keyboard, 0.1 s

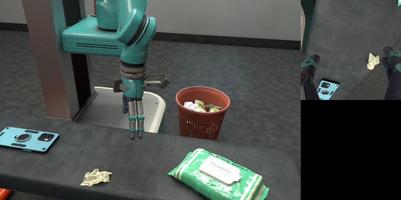R -50 384 551, -8 100 -4, 30 -1 -95, 101, tips 0 -58 122, 10 57 123, -10 57 123. Camera 876, 0 51 86, 100 0 0

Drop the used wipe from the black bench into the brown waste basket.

> a12 f3 s19 e1
